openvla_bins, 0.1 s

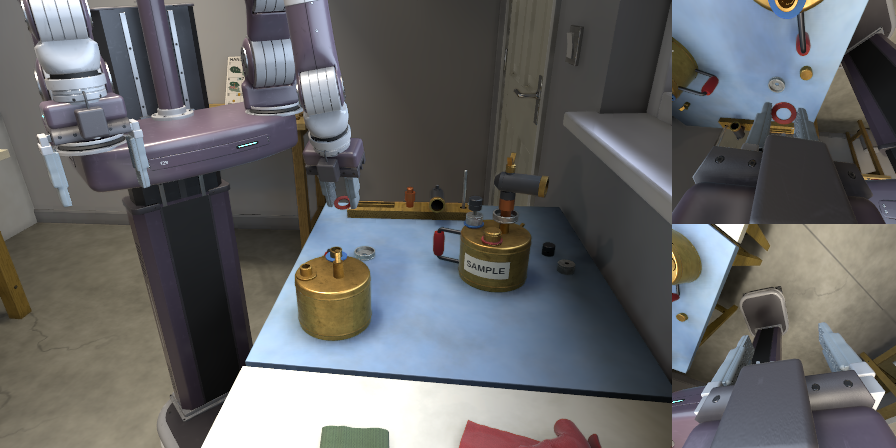R -328 -53 667, 5 91 42, -80 29 -52, 94. L 13 -48 876, 16 70 70, -95 -9 31, 35. Base. Camera 486, -5 -91 -42

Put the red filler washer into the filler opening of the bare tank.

128 128 128 128 128 128 255 123 133 116 121 137 136 0 128 128 128
